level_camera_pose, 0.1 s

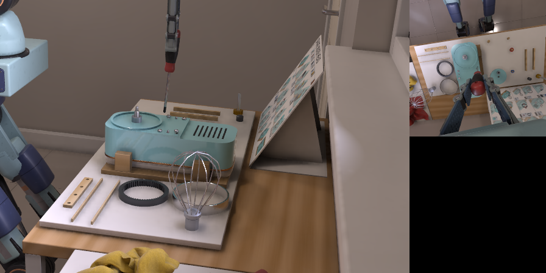R -55 336 1499, -1 100 0, 3 0 100, 31. Base. Camera 1366, 2 35 93, 100 -6 0
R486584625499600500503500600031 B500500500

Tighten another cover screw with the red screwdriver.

R487584625499600501459499591022
